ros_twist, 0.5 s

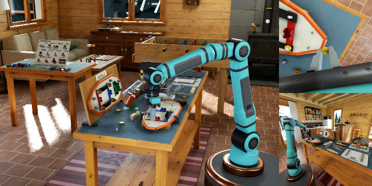R 697 227 97, 0 0 -100, -17 99 0, 19. Base. Camera 965 1904 735, -11 -95 -28, -99 12 0

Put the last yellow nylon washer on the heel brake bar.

twist: {linear: {x: -0.132, y: -0.134, z: 0.001}, angular: {x: 0.01, y: -0.01, z: 0.51}}
gripper: {position: 0.012}
cmd_vel: {linear: {x: 0.000, y: 0.000}, angular: {z: 0.000}}
